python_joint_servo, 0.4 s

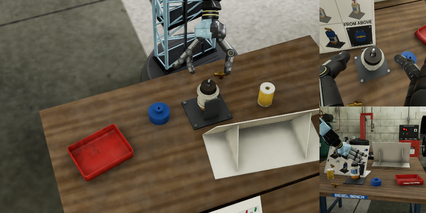R joints -21 38 -63 135 138 37 -30, 614 -349 208, 63 -40 -66, -54 -84 0, 103, tips 0 -64 176, 30 122 159, 0 61 178, -30 122 159. Torso joints 553. Camera 1599 -1082 1571, -54 29 -79, 50 86 -3
arm.servo_j([-0.365, 0.666, -1.101, 2.356, 2.414, 0.651, -0.529])
arm.gripper.move(0.103)
arm.move_thumb(0.000, -0.064, 0.176)
arm.move_index(0.030, 0.122, 0.159)
arm.move_middle(0.000, 0.061, 0.178)
arm.move_ring(-0.030, 0.122, 0.159)
torso.move(0.553)

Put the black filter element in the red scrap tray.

arm.servo_j([-0.342, 0.703, -1.082, 2.345, 2.432, 0.679, -0.528])
arm.gripper.move(0.097)
arm.move_thumb(0.000, -0.061, 0.176)
arm.move_index(0.030, 0.125, 0.156)
arm.move_middle(0.000, 0.058, 0.178)
arm.move_ring(-0.030, 0.125, 0.157)
